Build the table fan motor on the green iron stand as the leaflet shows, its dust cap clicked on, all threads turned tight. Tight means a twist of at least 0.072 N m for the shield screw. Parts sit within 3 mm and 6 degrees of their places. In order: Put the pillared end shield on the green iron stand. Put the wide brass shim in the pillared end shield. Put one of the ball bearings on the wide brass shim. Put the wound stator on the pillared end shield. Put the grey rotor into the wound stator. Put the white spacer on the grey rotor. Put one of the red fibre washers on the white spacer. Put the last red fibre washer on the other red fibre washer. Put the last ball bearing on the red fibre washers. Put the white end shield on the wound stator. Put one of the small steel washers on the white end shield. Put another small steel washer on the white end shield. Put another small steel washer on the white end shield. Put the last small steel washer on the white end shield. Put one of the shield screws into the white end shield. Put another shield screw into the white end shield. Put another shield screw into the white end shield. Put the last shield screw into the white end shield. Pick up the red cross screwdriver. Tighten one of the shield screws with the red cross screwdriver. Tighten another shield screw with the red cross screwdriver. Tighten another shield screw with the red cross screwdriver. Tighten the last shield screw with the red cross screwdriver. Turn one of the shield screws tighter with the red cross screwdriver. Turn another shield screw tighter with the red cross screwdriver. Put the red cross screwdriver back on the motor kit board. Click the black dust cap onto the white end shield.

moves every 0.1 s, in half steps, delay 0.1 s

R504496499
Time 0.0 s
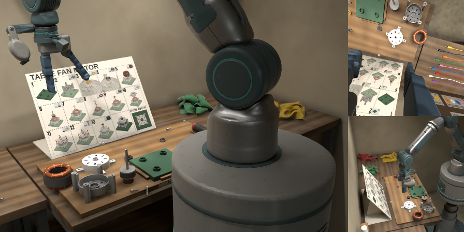C521 R410584520500600500417500444090e481472476

B496497500
B485491500
R506496498 B471482500
B459475501
R508494497 B454471501
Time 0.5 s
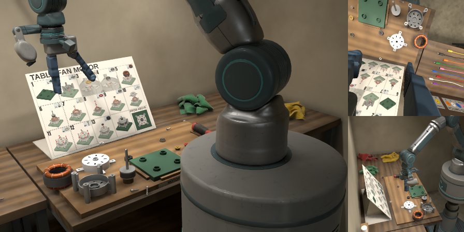C521 R418584516501600500417501444090e487472473

B456473501
B466479500
B480487500
hold
hold
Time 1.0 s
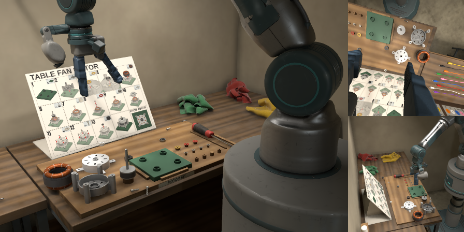C521 R437584507500600500417500444090e506473464

hold
hold
hold
hold
hold
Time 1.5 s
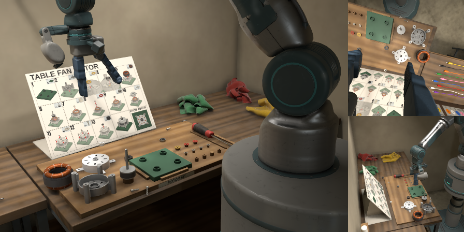C521 R436584508500600500417500444090e507472464

hold
R528494473500498500500
R553490447
R569484431501496502500
R567486431501496502500
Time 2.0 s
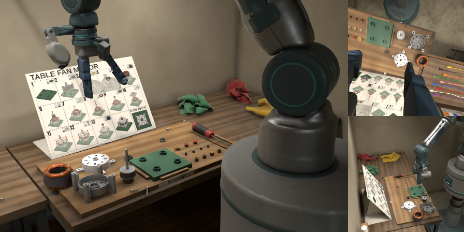C521 R444583499500600500418500443090e514466458

R566488434500496500500
R561490438499496498500
R541492460
R519496482
hold
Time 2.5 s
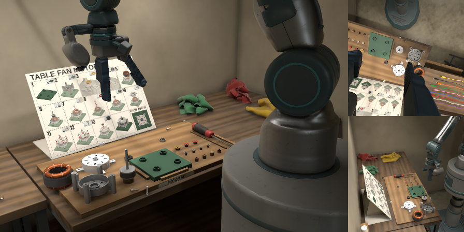C521 R455581487500600501419500441090e523460451

hold
hold
hold
hold
R506494500
hold
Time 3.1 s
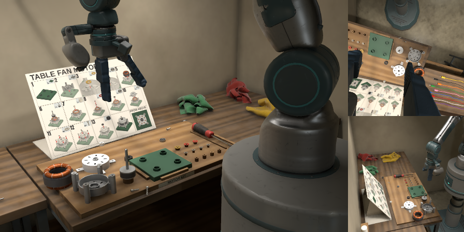C521 R455581487500600500419500441090e523460451

hold
hold
hold
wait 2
R499486492501480502500
R496478484501460502500
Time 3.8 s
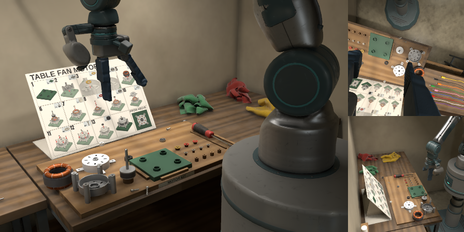C521 R456581487500600500420500440090e524460451

R495474481500448500500
R493476481500444500500
R491480482500442500500
R493482481500442500500
R494482479500444500500
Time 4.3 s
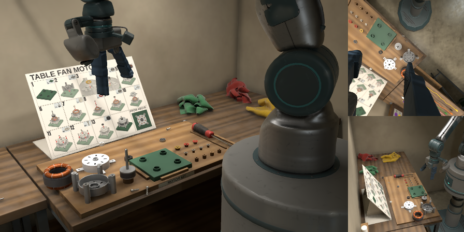C521 R453575483500600500456500410090e526458448

R493482479500444500500
R493482481500444500500
R493482481500444500500
R494484479500444500500
R494484479500444500500
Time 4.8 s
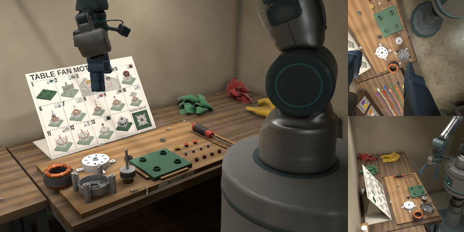C521 R451572478500600500504500400090e526458446

R493486481500442500500
R493486481500442500500
R493492481500444500500
R496494482500450500500
R498498488500468500500
